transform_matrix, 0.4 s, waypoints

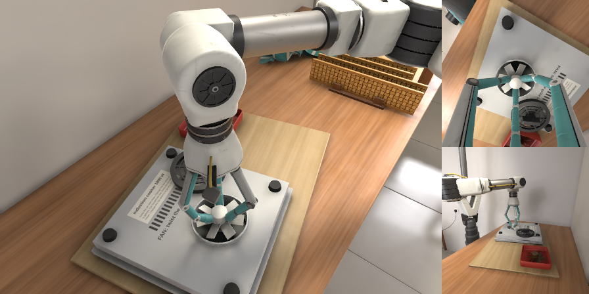R 527 16 81, 0 0 -100, 95 31 0, 23, tips 0 -17 198, 16 10 199, -15 10 199. Camera 290 193 553, 54 -44 -72, -67 -74 -6
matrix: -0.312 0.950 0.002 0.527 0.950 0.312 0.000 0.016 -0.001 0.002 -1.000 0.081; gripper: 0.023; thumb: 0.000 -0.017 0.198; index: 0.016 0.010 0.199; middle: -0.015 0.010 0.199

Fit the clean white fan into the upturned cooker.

matrix: -0.311 0.950 0.003 0.527 0.950 0.311 -0.001 0.016 -0.002 0.003 -1.000 0.068; gripper: 0.008; thumb: 0.000 0.001 0.192; index: -0.011 -0.005 0.188; middle: 0.011 -0.004 0.188
